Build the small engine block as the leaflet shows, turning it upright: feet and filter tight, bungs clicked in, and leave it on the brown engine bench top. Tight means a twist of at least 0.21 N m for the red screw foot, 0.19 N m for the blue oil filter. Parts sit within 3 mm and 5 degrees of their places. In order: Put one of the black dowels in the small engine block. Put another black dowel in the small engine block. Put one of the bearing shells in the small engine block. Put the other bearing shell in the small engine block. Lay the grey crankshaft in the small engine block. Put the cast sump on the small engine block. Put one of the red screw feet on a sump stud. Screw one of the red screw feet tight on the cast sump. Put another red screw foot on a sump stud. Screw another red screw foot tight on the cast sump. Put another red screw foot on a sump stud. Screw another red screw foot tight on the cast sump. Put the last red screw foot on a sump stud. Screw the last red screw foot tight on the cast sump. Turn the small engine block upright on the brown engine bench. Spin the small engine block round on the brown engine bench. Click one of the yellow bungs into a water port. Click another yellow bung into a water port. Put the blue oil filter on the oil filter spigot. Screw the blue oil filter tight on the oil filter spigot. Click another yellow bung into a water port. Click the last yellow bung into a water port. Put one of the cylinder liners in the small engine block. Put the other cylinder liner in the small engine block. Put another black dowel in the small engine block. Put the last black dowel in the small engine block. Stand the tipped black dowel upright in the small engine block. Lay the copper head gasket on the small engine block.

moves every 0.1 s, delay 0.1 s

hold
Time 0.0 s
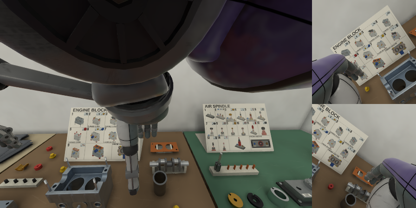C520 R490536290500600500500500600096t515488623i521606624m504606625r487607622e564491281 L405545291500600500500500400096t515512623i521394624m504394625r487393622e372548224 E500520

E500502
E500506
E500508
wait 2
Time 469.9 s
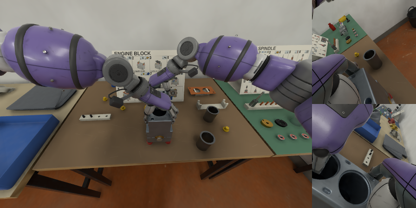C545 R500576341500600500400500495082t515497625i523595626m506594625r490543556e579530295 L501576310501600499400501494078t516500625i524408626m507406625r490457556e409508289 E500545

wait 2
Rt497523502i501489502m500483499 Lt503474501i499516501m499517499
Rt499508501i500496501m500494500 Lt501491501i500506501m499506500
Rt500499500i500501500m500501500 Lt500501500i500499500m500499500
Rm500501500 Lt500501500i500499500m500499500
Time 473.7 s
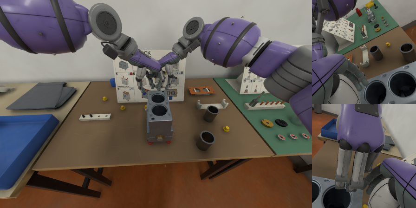C545 R503563346492595468403501526044t515517625i523576626m506575625r490540566e572525298 L492558338500600499406499465040t515481624i523426625m506426625r489459566e410502288 E500545

R507503505486512501500t500505499i502494499m500497499 L479526549501486500500t500501500i501500500m501500500e507514509
R506502503488511502500t500501500i504495500m500499500 L481536544500487500500t500493499i500504499m498501500r501500500
R506500500488510503500t500501500i506489500 L482550534500489502500t500498500i500501500m496498502r501500501
R500499500501499500500t500499500 L500499499500500500500t500499500i499500500m495497503e500499500
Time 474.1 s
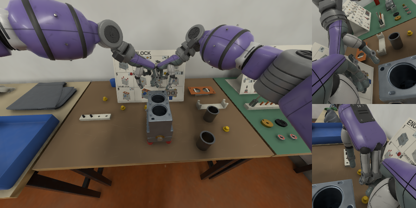C545 R505567351485587453411510545049t515521624i515597624m505573625r490540566e569527300 L489565351502600500412502453037t515481624i525428625m513430622r490459566e413507291 E500545

R498494498507494502500i511479504 L500489493
Rt500499500i507480503 Lt500502500i499497500
Ri504485501 Li500497500m499497502
Rt500498500i504485501 Lm498497502
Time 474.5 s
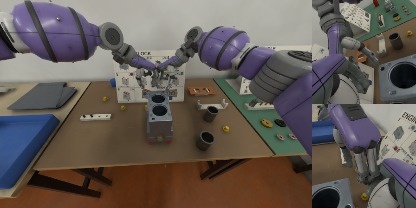C545 R505568352486586451413512548049t515520624i520593624m506573625r490540566e568527300 L489565351503600501411503455036t515480624i524428625m510429623r491460566e413507291 E500545

Lm498496502
Ri504486501 Lm497496502
Rt500499500 L497503503m496496502
Lm496495502
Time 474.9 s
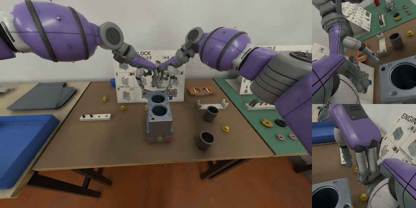C545 R506568352485586452413511548049t515518624i520591625m506573625r490540566e568527300 L489565351503600500411503455038t515480624i524426625m510428624r491460566e413507291 E500545

Rt500499500 Lm495495503
Lm495495503
Lm495495503
Rt501506499i503495501m500497499 Lm494495502
Rt502520496i503488501m500491497r500500498 Lm493495502
Rt503532490i502480500m499485494r500500497 Lm493494502
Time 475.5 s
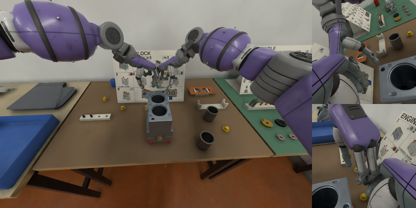C545 R506568352485587452413511548049t515518624i520592625m506573625r490540566e568527300 L489564351503600500411503455039t515480624i524426625m508427625r491460566e413507291 E500545

Rt503532488i503473499m499485494 Lm493494502
Rt502523491i503473499m500491497r500500497
Rt500503500i504477499m500500501r500500497
R503497496t497468511i504482501m501517506r500500503 L494502502
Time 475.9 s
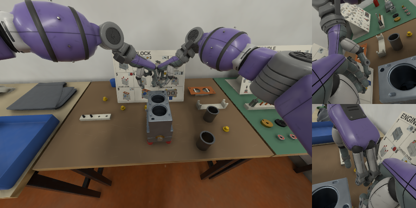C545 R505568352485587452413511548005t518552613i518589624m505556619r490540563e568527300 L490564350503600500410503456039t515480624i524426625m506426625r491460566e413507291 E500545

R506497497i504479501 L493500499m494494502
R510497498501497501500i504477500 L490498497
R513497499i503474499r500500502 L488497496m495500500
R515496499i502477497 L483497497m496503500
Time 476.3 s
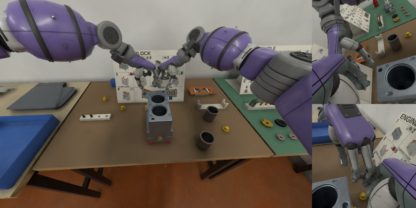C545 R508568352485586452413511547037t515522624i522574625m506573625r490540565e569527299 L487563349503600501411503455042t515480624i524426625m503420627r491460566e410506289 E500545

R515496500i502499500 L484496494m502504499
R513497500i501508501 L483496494m504504498
R510498500i501511502 L484496494
R507499501 L488497496m503502499
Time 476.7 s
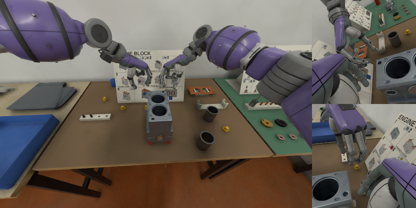C545 R514566352485587452412510546035t515521624i524568625m506573625r490540566e572527299 L480562347502600500412502453040t515480624i524426625m504425625r491460566e404506285 E500545

R504499501 L493499498
L497500499
hold
R500500500
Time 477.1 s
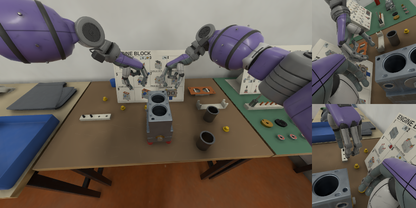C545 R515566352485587452412510546038t515521624i524573625m506573625r490540566e572527298 L477562346502600500412502453040t515481624i524426625m506426625r491460566e403506284 E500545

hold
L501501501t500498500i500502500m500502500
R500501500498502500500 L501503504t500497500i500501500m500501500r500500499
R501501500496504501500 L501508510500499500500t501489498i499505500m500505499r500500497e506502505
R503503499492507501500 L503515519t500498500i499500500m500501500r499500500e512507511
R504504499489511501500 L504522527500498501500t501492498i499504499m500505499r500500499e518511516
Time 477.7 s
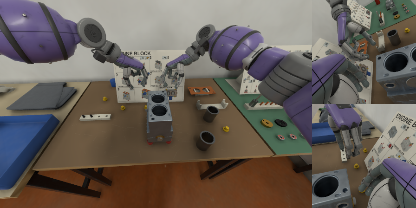C545 R515566352483585451413511548038t515521624i524573625m506573625r490540566e572527298 L478563348502600500412502453034t515477624i524428625m506428625r491459565e404507285 E500545

R504505499487513501500 L506529531500498501500t499505501i501499500m500499501r500500502e523517520
R505506499487514501500 L506535530500498501500r500500501e524522520
R505505498487514501500 L507540522501497500500e519522515
R504504498487514501500 L508543511501497501500
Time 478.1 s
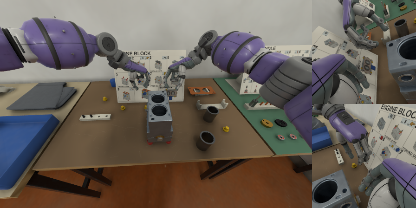C545 R517568351471574439424520562038t515521624i524573625m506573625r490540566e575530297 L480577361501600499413501450033t515477624i524429625m506429625r490460566e415516294 E500545

R504505497487513501500 L508540497501497501500
R505505498487513501500 L506535488500497501500
R505505498486514501500 L504526487
R504505498486514501500e511502494 L503516492501499500500
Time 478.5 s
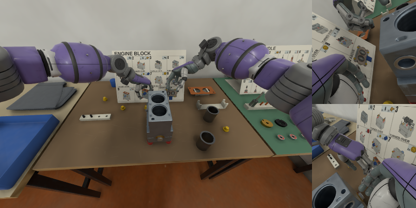C545 R518569350459562434435531569038t515521624i524573625m506573625r490540566e578532296 L483591360500600500415500447035t515478624i524428625m506428625r490460566e416521295 E500545

R504506497487514501500 L502507496
R505505497487514502500
R505505497487513502500
R505505497487513501500
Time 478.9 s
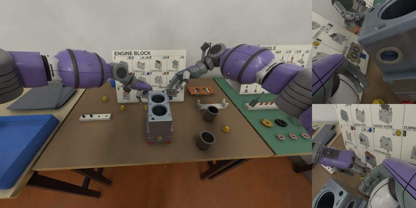C545 R520571349442546433451546574038t515521624i524573625m506573625r490540566e585534292 L484596358500600501416500446035t515478624i524428625m506428625r490460566e416521295 E500545

R504505497487513501500
R504505497487514501500
R504505496487514501500
R505505496486514501500
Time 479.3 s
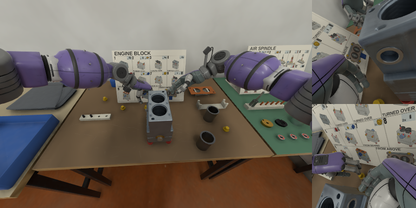C545 R521572348430534437463558573038t515521624i524573625m506573625r490540566e589535290 L484595358500600500416500446035t515478624i524428625m506428625r490460566e416521295 E500545

R505505496486514501500e513499491
R504505496487513501500e512498491
R504505496487513501500e512499490
R504505496487514501500
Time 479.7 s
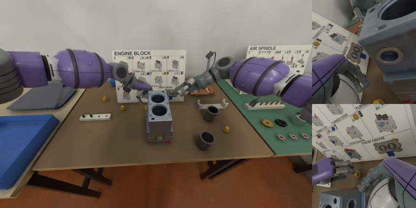C545 R522574346418521447476571566038t515521624i524573625m506573625r490540566e594535286 L484596358500600500416500446035t515478624i524428625m506428625r490460566e416521295 E500545

R504504496487514501500
R504504496487513501500e512505488
R504505496487513501500
R504505496487514501500
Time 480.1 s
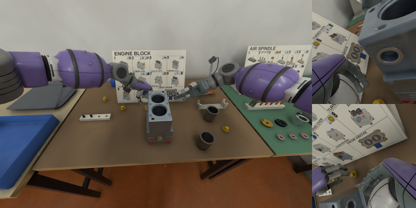C545 R523575345408511462487583554038t515521624i524573625m506573625r490540566e599536281 L484596358500600500416500446035t515478624i524428625m506428625r490460566e416522295 E500545

R503504495487514501500
R503504495487513502500
R504504495487513502500
R503504495488512501500
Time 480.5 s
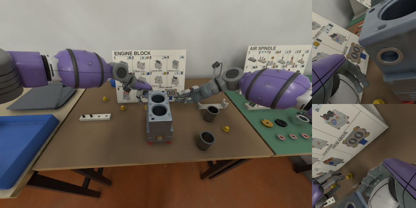C545 R525577344402502482495593537038t515521624i524573625m506573625r490540566e605536275 L484595358500600500416500446035t515478624i524428625m506428625r490460566e416521295 E500545

R502502497491509500500
R501502498495505500500
R501501500498502500500
hold
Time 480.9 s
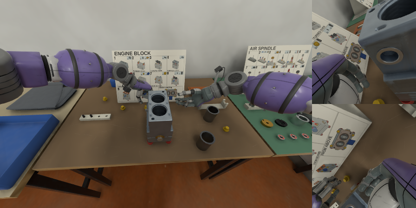C545 R525578343400500494498596527038t515521624i524573625m506573625r490540566e607535274 L484595358500600500416500446035t515478624i524428625m506428625r490460566e416521295 E500545

hold
R499500500500500500500
hold
L500501500
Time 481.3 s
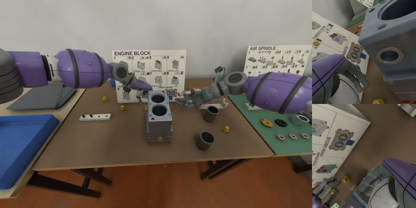C545 R525578343400500494499597526038t515521624i524573625m506573625r490540566e607535274 L484595358500600500416500446035t515478624i524428625m506428625r490460566e416521295 E500545

L500503500
L500507500
L500512500499499500500
L500517499e503508502
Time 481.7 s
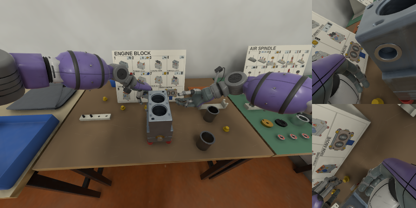C545 R525578343400500494499597526038t515521624i524573625m506573625r490540566e607535274 L484598358500600500416500446035t515478624i524428625m506428625r490460566e416523296 E500545

L500520499e504508502
L500518500e504508502
L500513500
L500509500
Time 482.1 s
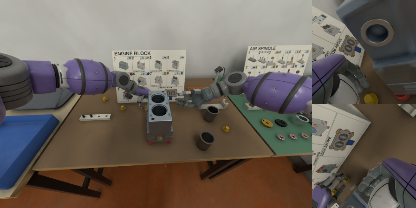C545 R525578343400500494499597526038t515521624i524573625m506573625r490540566e606535274 L484605358500600499416500446035t515478624i524428625m506428625r490460566e418526296 E500545

hold
hold
hold
Lt500495500i500504500m500505500
hold
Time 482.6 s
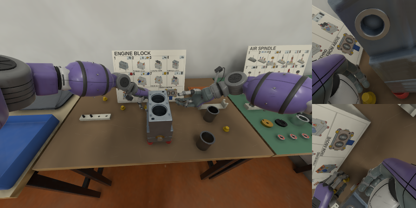C545 R525578343400500494499597526038t515521624i524573625m506573625r490540566e606535274 L484606358500600500416500446033t515478624i524429625m506429625r490460566e418527296 E500545

Lt500495500m500505500
Lt500496500i500504500m500505500
Lt500496500i500504500m500505500
Lt500496500i500504500m500505500
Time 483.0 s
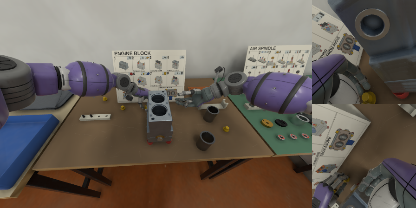C545 R525578343400500494499597526038t515521624i524573625m506573625r490540566e606535274 L484606358500600500416500446023t515472624i524434625m506435626r490460566e418527296 E500545

Lt500496500i500504500m500505500
Lt500496500i500504500m500505500
Lt500496500i500504500m500505500
Lt500496500i500504500m500506500
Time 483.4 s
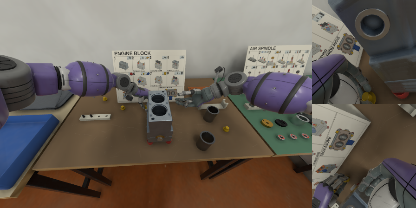C545 R525578343400500494499597526038t515521624i524573625m506573625r490540566e606535274 L484606358500600500416500446012t515468624i524439625m506441626r490460566e418527296 E500545

Lt500501500i500504500m500501499
Lt500501500i499504500
Li499505500
Lt500492498i499501499m500504499
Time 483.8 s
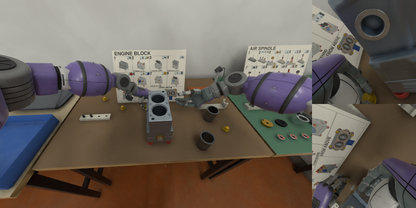C545 R525578343400500494499597526038t515521624i524573625m506573625r490540566e606535274 L484606358500600500416500446011t515469625i524442625m506443625r490460566e418527296 E500545

Lt501483495i499504498m500508498r500500497
L500501500t502477492i498507497m500510496
L500499500t502483494i499507497m500508496r500500497
L500497500r500500497
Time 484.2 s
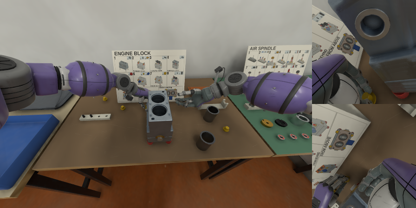C545 R525578343400500494499597526038t515521624i524573625m506573625r490540566e606535274 L484606358500600500416500446007t515465624i524442625m507444625r490460563e418527296 E500545

L500493500t501485495m499509496
L500489500r500500497
L500488500
L500491500i498507498r500499497
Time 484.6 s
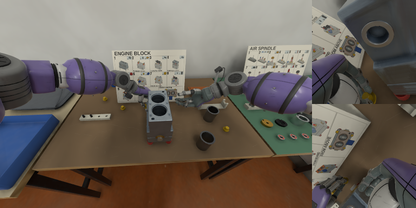C545 R525578343400500494499597526038t515521624i524573625m506573625r490540566e606535274 L484603358500600500416500446007t516465624i524442625m506444625r490459560e417526296 E500545

L500495500
hold
Lr500499498
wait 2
R498500499 L499499499499499498500
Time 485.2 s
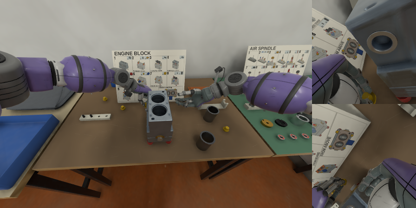C545 R525578343400500494499597526038t515521624i524573625m506573625r490540566e606535274 L484601358500600500416500446007t516465624i524442625m506444625r490458557e417524296 E500545

R495500499 L498497498497497495500
R489499499 L496495497495495492500
R484499499 L495494496493492489500
R482500500 L494493495492491487500
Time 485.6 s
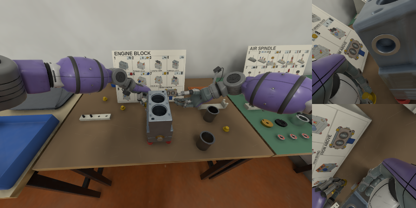C545 R522578343400500494499597526038t515521624i524573625m506573625r490540566e605535275 L483600357509599495419504441007t516465624i524442625m506444625r490458556e412527294 E500545

R482500499e493496509 L494493494491490485500
R487500499 L494493494491491485500
R493500499 L494493494491490485500t500484495m499510495r500499499
R497500500 L494493495491490486500t500485495m499509495e485509488
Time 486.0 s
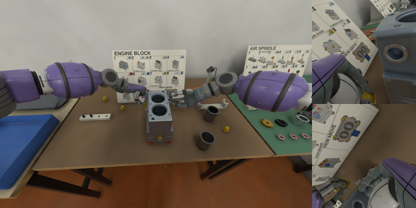C545 R516578343400500494499597526038t515521624i524573625m506573625r490540566e604534277 L481596354531594485430511429007t516465624i524442625m506444625r490458556e405532289 E500545

L494493494491490485500e486509489
L494493494491491485500
L494495493491491485500t500484495
L494494494491490486500t499485495e486517485
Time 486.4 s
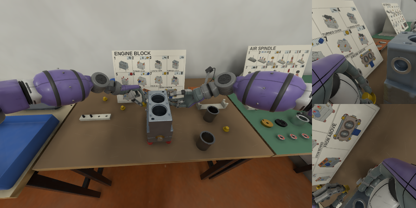C545 R515578343400500494499597526038t515521624i524573625m506573625r490540566e603534277 L480593351550584479442514419007t516465624i524442625m505445625r490457556e400535285 E500545

L494494493490490486500t499484495e486518483
L494493493491490485500t499485495e487520482
L495494493491490485500e488522481
L494495494491490485500t500484494e490522481
